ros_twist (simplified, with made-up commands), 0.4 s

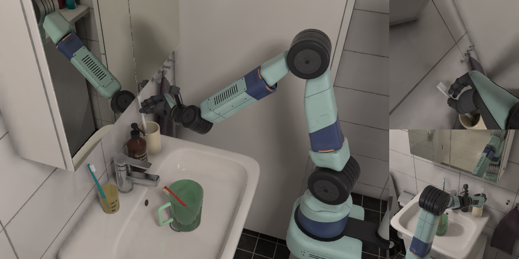R 648 -76 176, 91 17 -38, 18 -98 -1, 5, tips 16 36 124, 24 57 125, 7 55 126, -10 41 57, -22 41 51. Camera 110 919 1015, 26 -72 -64, -94 -34 0

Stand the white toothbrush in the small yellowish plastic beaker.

twist: {linear: {x: -0.133, y: 0.017, z: 0.151}, angular: {x: -0.01, y: -0.08, z: 0.00}}
gripper: {position: 0.000}
thumb: {thumb_x: 0.000, thumb_y: 0.000, thumb_z: 0.000}
index: {index_x: 0.000, index_y: 0.000, index_z: 0.000}
middle: {middle_x: 0.000, middle_y: 0.000, middle_z: 0.000}
ring: {ring_x: 0.001, ring_y: 0.003, ring_z: -0.001}
little: {little_x: 0.000, little_y: 0.000, little_z: 0.000}
